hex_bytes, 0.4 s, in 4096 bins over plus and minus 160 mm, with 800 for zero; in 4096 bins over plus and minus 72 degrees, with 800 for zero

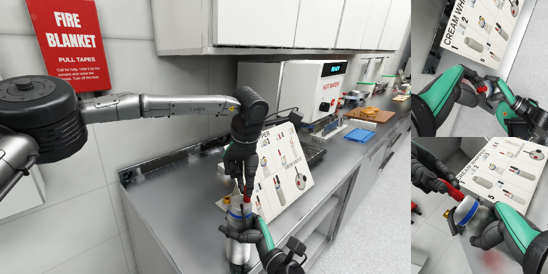R 58 421 407, -89 4 45, 45 -2 90, 36, tips 16 14 124, 21 68 124, 4 61 124, -13 65 121, -27 80 109. L 100 307 393, 3 92 -38, 4 -38 -92, 13, tips 15 -33 124, 23 -61 125, 6 -61 125, -10 -42 57, -22 -42 51. Base. Camera 535, 0 39 92, 100 1 0

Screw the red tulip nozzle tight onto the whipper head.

800800800800800800C9A80080080080080080080080080080080080080080080081E80F80080460ECCBFE88008008008008008008008008007F47F07F4800800800800800800
